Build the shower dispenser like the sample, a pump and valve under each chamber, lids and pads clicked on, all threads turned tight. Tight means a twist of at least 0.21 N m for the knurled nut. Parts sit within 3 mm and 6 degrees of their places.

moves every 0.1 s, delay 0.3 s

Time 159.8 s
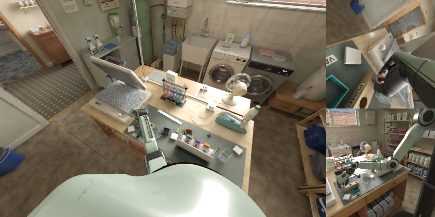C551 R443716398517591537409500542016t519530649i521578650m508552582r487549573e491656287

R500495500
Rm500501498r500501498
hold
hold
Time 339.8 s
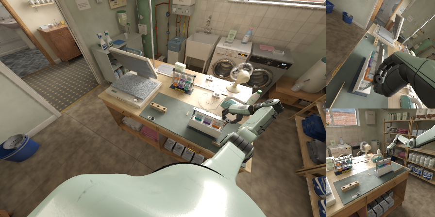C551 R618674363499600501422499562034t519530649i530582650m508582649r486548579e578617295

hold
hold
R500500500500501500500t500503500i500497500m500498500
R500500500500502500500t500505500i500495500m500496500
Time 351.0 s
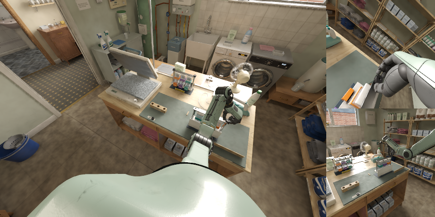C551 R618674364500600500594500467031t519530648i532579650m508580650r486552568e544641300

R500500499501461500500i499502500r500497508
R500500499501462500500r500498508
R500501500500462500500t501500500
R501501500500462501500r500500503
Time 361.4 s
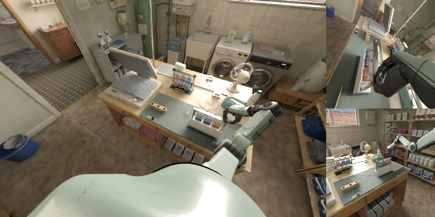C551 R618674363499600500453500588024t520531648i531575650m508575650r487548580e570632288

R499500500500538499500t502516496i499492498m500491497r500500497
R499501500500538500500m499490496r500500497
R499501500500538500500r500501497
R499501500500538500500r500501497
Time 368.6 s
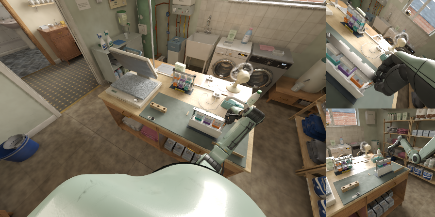C551 R618674363499600501548500588021t519534648i531574650m507575650r487550571e550650280

R499501501499537500500r500501498
R499500500499537500500
R499500501499537500500
R499501501499538499500
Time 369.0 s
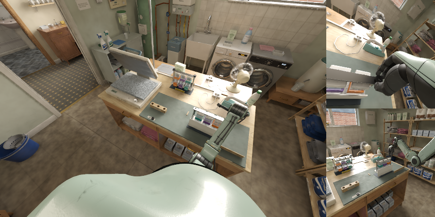C551 R618674363500600501587500549021t519534648i531574650m507575650r487551568e544652283

R499500501499539500500
R499500501498540500500
R499501501498540500500
R499500501499538501500
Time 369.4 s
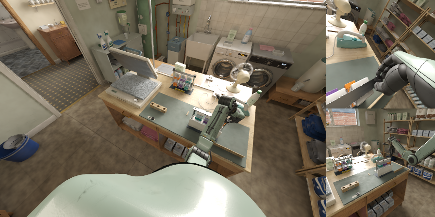C551 R618674363500600502600500493021t519535648i531574650m507575650r487551567e543647293

R499500501499535501500
R499500501499533501500
R499500500499523501500
hold
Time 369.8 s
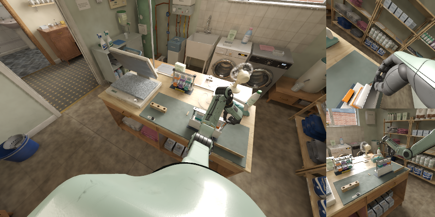C551 R618674363501600501584500445021t519535648i531574650m507575650r487551567e546638303

hold
R499500500499499500500t503514496i498492497m500492497
R499500501499498500500t501506499i499496499m500497499
R499499501500497501500t499500500i501500500m500501500
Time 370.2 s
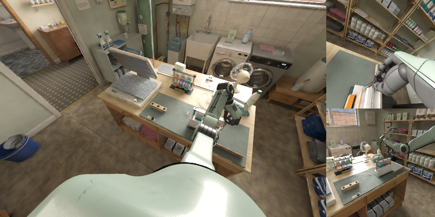C551 R618674363501600500566500425021t519535648i531574650m507575650r487551567e550628310

R499498500500495501500t499499500i501500500
R500498500500485500500i500500499
R500499500500473500500t500499500i499501500m500501500
R499500500500468500500t500498500i499502500m500502500
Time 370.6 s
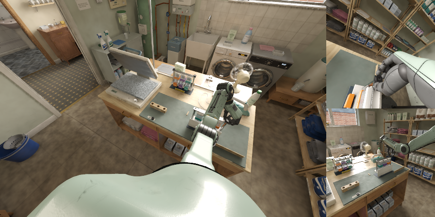C551 R618674363500600500570500428024t519533649i532576650m508576650r487551567e549629309

R499500500500465500500t500495500i499506500m500506500r500499502
R500500500500462500500t500496500i499507500m500506500r500498506
R500501500500460500500t501499500i500504500r500497508
R500501500501460500500i500501500m501501500r500498508
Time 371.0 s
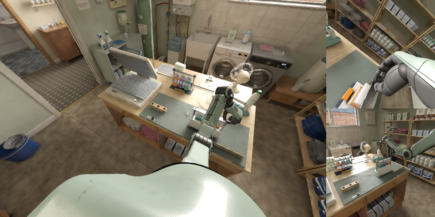C551 R618674364500600500594500467029t519531649i531579650m507579650r487551567e544641300

R501500499501461500500i500499500r500499506
R501500499501462500500m500499500r500500504
R500501500501462500500m500499500
R500501500501463500500
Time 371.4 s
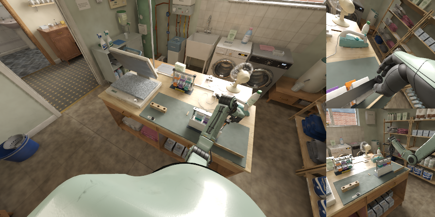C551 R618674363500600500598500520035t519530649i531583650m508583650r487548576e542649290

R500500500500463501500r500500501
R500500500500463501500
R501500500501463501500
R501501500500462501500
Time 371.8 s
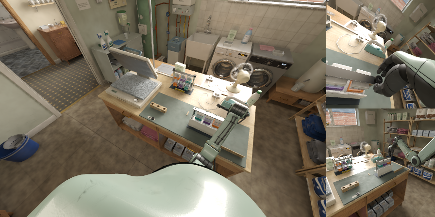C551 R618674363501600500566500575034t519530649i531582650m508582650r487548579e547652281

R500501500500462501500
R500500500500463502500
R500500500500462502500
R500500500500461501500
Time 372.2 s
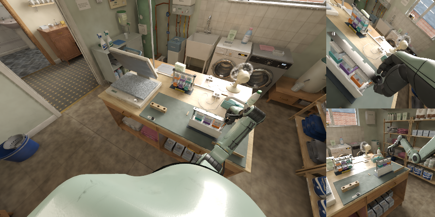C551 R618674364501600500515500599034t519530649i531582650m508582650r487548580e556647281

R500500500500464501500
R500499500500470501500
R500499500499473501500
R500499500499474501500
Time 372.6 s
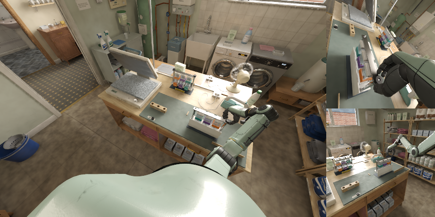C551 R618674364501600501465500594034t519530649i531582650m508582650r487548580e565638285

R500499500500476500500
R500499500500479500500
R499499500500484500500
R499499500500492500500
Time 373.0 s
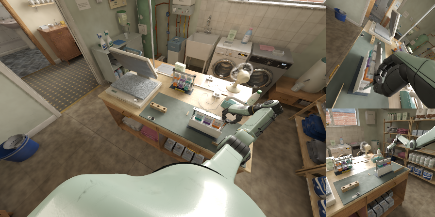C551 R618674364500600500427500568034t519530649i531582650m508582650r487548580e576620294

hold
hold
R500501500500501500500t500501500i500498500m500498500
R500502500500502500500t500504500i500495500m500495500
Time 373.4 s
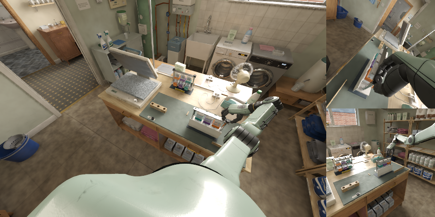C551 R618674363499600500417499556034t519530649i531582650m508582650r487548580e579613297

R500502500500503500500t500505500i500494500m500495500
R500501500500505500500t500501500i500494500m500494500
R500500500500512500500t500499500i500494500m500494500
R500500500500519500500i500494500m500494500
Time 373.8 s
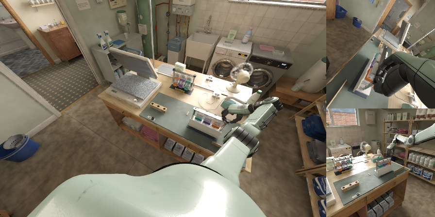C551 R618674363499600500419499558029t519532649i531579650m508579650r487548580e579613297

R500500500500522500500t500502500i500499500m500499500
R500500499500523500500t501514497i499495498m500495497r500500498
R501501499500526500500t503526493i498491496m499490495r500500496
R501501500500531500500t504532489i498486495m499486493
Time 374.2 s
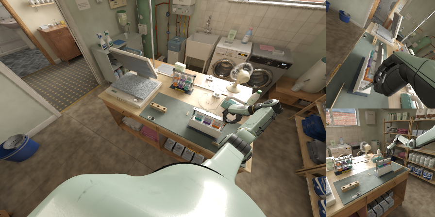C551 R618674364500600500436500577024t519530649i531573651m508574651r487548580e574625291

R500500500500534500500t504530490r500500496
R499500500500536499500i497484494m499484493r500500497
R499500501500538499500t504530490r500500497
R499500500500538500500r500501497
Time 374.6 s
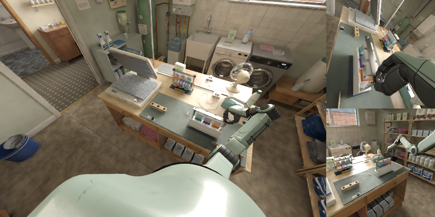C551 R618674364499600500476500597020t519535648i532573650m508574650r487548575e565639284

R499500500500538500500
R499500500500537499500i497485495r500501497
R499500500500537499500
R499500500500536500500r500501497
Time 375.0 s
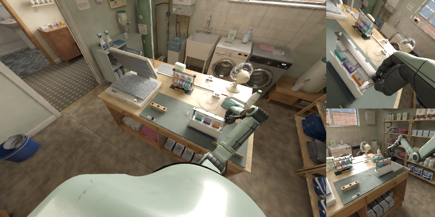C551 R618674363499600500534500594020t519534649i531573650m508573650r487549572e553649280

R499500500499536500500
R499500501499537500500
R499500501499537499500r500502499
R499500501499537499500
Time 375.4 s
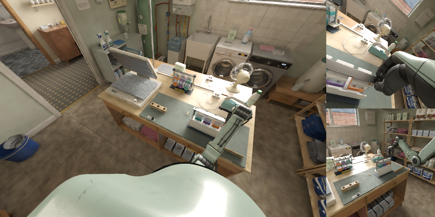C551 R618674363499600501578500562020t519535649i531573650m508574650r487550568e545652282

R499500501499538500500
R499500501499539500500
R499500501498540500500
R499500501498540501500
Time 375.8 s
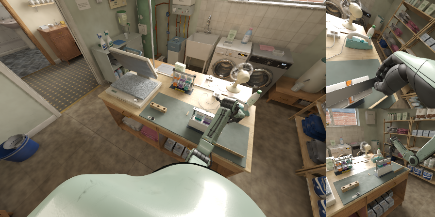C551 R618675363500600502600499509020t519535649i531573650m508574650r487552567e542649290

R499500501499538501500
R499500501499535500500
R499500501499533500500
R499500501499524501500
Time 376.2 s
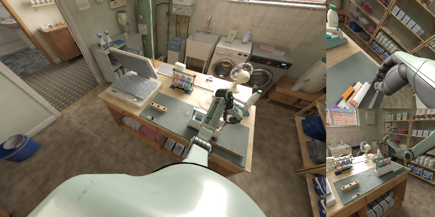C551 R618675363501600501588500452020t519535649i531573650m508574650r487552567e545638302

R499499501499511501500
hold
hold
R499500501499498501500t502521493i498489496m500489495
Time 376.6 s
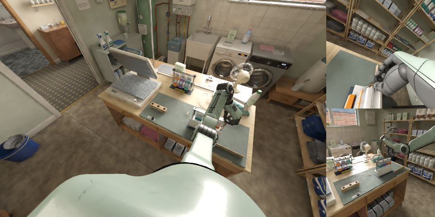C551 R618675363501600500566499425020t519535649i531573650m508574650r487552567e550628310

R499500501500497501500t501506499i499497499m500497499
R499498501500497501500t500499500i500501500m500501500
R499497501500495500500
R499498501500484500500t499499500
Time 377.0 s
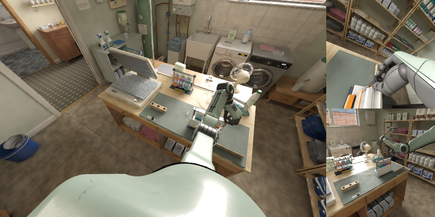C551 R618675363501600500567500426021t519535649i531574650m508574650r487552567e550628310

R499499500500473500500i500500499m500500499
R499499500500467500500t500497499i500502499m500502499
R500500500500463500500t500495500i500507499m500507499r500498504
R500500500500461500500t500496500i499507500m500507499r500499506
